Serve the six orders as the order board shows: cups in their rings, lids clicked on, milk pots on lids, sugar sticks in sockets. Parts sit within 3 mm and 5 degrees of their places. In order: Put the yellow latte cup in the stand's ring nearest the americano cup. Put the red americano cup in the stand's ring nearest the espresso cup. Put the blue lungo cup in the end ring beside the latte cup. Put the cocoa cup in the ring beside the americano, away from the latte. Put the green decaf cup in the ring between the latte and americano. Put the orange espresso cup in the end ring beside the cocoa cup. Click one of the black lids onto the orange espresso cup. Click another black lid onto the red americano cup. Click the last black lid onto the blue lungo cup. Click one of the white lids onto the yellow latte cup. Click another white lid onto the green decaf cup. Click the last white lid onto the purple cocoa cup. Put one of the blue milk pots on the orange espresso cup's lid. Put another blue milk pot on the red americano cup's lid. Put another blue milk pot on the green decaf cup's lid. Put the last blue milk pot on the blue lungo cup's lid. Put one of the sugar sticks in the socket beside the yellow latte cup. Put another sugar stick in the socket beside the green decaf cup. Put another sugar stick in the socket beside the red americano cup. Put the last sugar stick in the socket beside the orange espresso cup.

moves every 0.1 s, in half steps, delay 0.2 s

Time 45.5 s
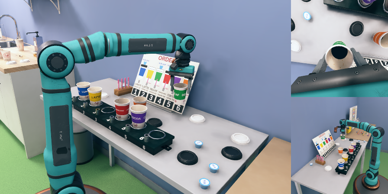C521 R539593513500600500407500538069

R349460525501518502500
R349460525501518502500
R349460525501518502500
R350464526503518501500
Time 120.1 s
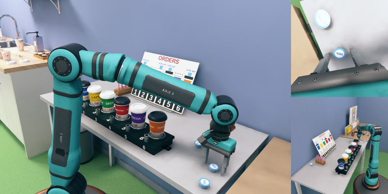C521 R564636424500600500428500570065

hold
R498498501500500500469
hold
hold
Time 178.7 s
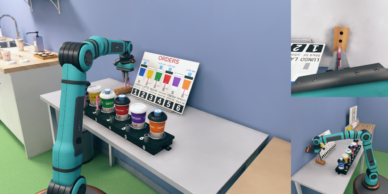C521 R466619622500600500413500549009

R499452498
R499416498
R499384496
R499362496
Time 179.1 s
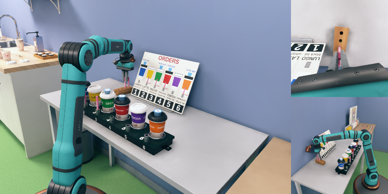C521 R466617622500600500413500549009

R498356490
R497374461500502500500
R494402425500504500500
R493432388500506500500
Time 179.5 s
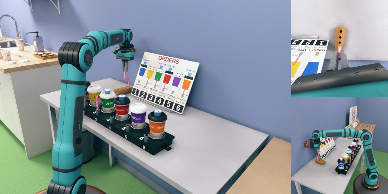C521 R466598622500600500413500549009

R492454365500508500500
R492470354500508500500
R491476350500510500500
R491478350500510500500
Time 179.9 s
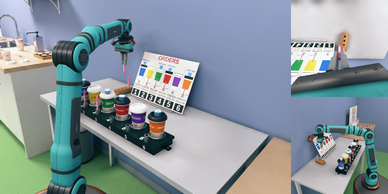C521 R465585609500600500414500551009

R493478350500510500500
R493478350500508500500
R493478350500508500500
R491478350500508500500
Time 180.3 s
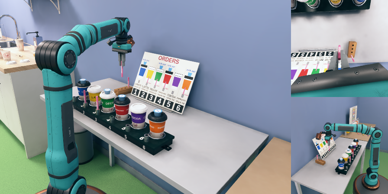C521 R464582586500600500417500556009

R491478350499508498500
R491478350499508498500
R493478350499510498500
R493478350498510501500
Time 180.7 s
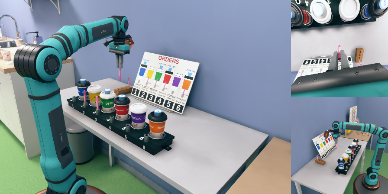C521 R463579562500600501419499559009

R493478350498510501500
R491482350498508501500
R490488348499508498500
R490494348499508498500
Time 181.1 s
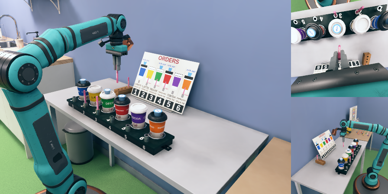C521 R462576539500600501423500563009

R491500350499510498500
R493518356
R492540367498508501500
R494576402
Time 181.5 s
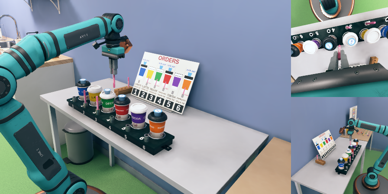C521 R461575516500600501426500567009

R495606440
R499616475497502499500
R501608491
R499582498
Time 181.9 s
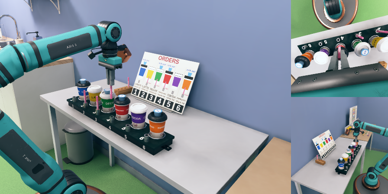C521 R460584498499600501428499569009

R498558501
R498532501
hold
R500504500
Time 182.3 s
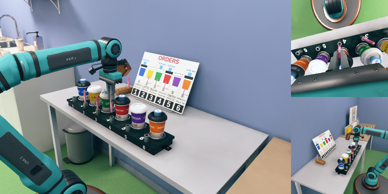C521 R460599497500600500428500570009

hold
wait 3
R499500503
hold
hold
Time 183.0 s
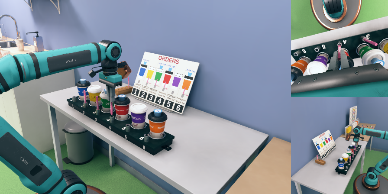C521 R460601497500600500428500570009

hold
R500506500
R500514500
R500524500
R500534500
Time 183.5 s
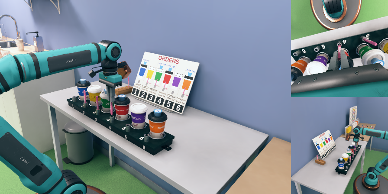C521 R460601497500600500428500570009

R498542501
R498546501
R498536501
R500524500
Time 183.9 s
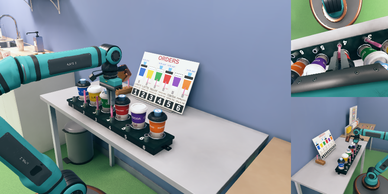C521 R460606497500600500428500570009

R500512500
hold
hold
hold
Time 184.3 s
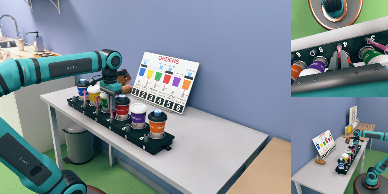C521 R460611498500600500428500570009

hold
R500500500500500500519
hold
hold
R498498501
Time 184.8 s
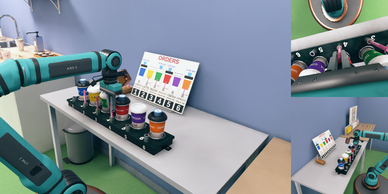C521 R460611498500600500428500570024

R498494501
R498476501
R499452503
R501418508500498500500
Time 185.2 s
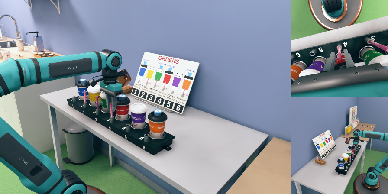C521 R460611498500600500428500570028

R501392521500494500500
R505396556500486500500
R508418593500478500507
R509450626500472500500
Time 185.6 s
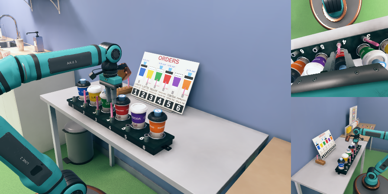C521 R460601499500600500428500569028

R511474643500468500500
R510490652501466502500
R511498653501464502500
R511502653501464502500
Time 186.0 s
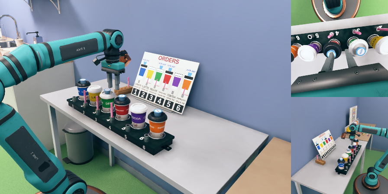C521 R461591515501600500419501559035

R511504653500464500500
R511504653502466499500
R511504653502466499500
R510504652503466501500
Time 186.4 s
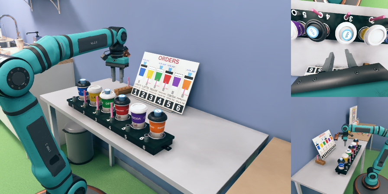C521 R464590538500600499409500542035

R510504652501464502500
R510502652501464502500
R510502652500464500500
R512502651502464499500
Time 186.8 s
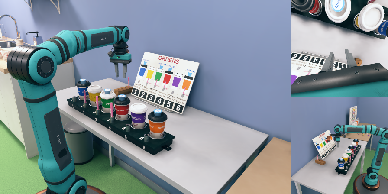C521 R465591562500600500403500525035

R511502649502464499500
R511502649502466499500
R511502649503466501500
R511502649501466502500
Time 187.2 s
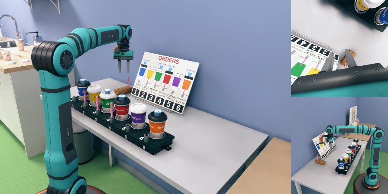C521 R468592586500600499400500505035

R511504647500466500500
R510516641500466500500
R509534626502470499500
R507556589502478499500
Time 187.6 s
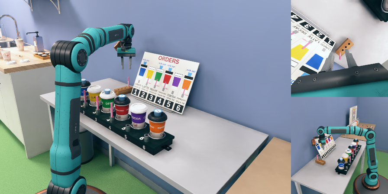C521 R469592610500600499401500487035

R505570549
R502566518
R501552502
R499532498
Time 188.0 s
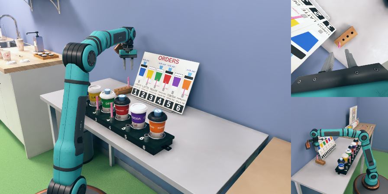C521 R471600627500600499404500473035

hold
hold
hold
hold
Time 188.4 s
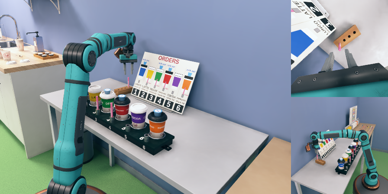C521 R471607627501600500404500473035

hold
hold
R499496496
R499494496
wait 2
R499496496
hold
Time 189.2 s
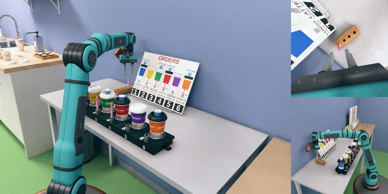C521 R471607627501600500404500473035

hold
R499520496
R499544496
R499564496
R499566498
R499550498
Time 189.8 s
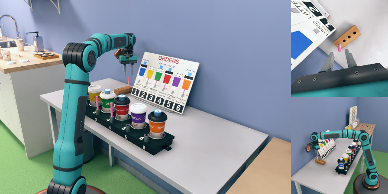C521 R471609627500600500404500473035

R499532498
hold
hold
hold
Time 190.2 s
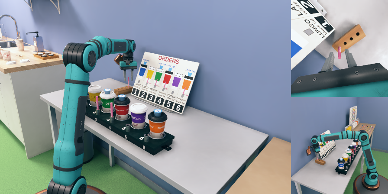C521 R471618627500600500404500473035

R499498496500500500473
hold
hold
R499496498
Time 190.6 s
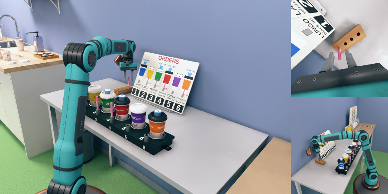C521 R471619627501600500404500473024

R499492498
R499474498500500500497
R499448496500500500505
R499408496
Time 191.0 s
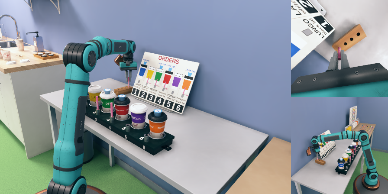C521 R471619627500600500404500473009

R500380489
R505378460500506500500
R513396423500514500500
R518426385500520500500
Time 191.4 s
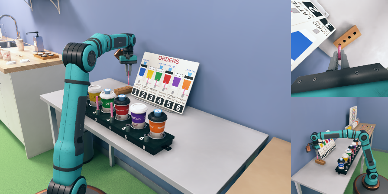C521 R471606626500600500404500473009

R523448362500524500500
R524466349500526500500
R527474346500528500500
R527476344500528500500
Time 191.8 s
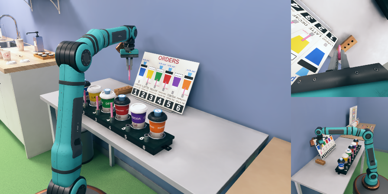C521 R474594610500600500401500483009

R527476344500528500500
R527476344500526500500
R527476344499526498500
R526476342497526499500
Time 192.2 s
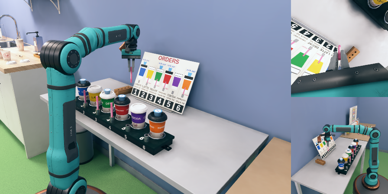C521 R478591586500600501400500498009

R524474343497528499500
R527474344498528501500
R527474344500528500500
R527476344500526500500
